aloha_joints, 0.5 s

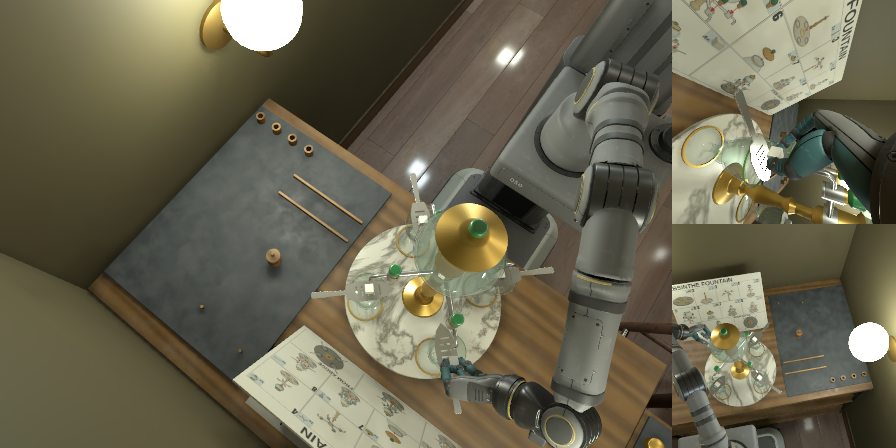R joints -12 62 17 57 117 -89 -107, 559 43 172, -43 -42 -79, 70 -72 0, 6, tips 13 25 104, 13 49 106, 6 38 54. Torso joints 587. Base. Camera 729 -79 1044, -27 -21 -94, -61 79 0
[-0.211, 1.083, 0.301, 0.998, 2.050, -1.552, -1.861, 0.07, 0.013, 0.025, 0.104, 0.013, 0.049, 0.106, 0.006, 0.038, 0.054, 0.587, 0.000, 0.000, 0.000]

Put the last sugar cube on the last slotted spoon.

[-0.175, 1.052, 0.298, 1.118, 2.051, -1.505, -1.793, 0.00, 0.013, 0.031, 0.103, 0.014, 0.043, 0.104, 0.006, 0.037, 0.054, 0.587, 0.000, 0.000, 0.000]
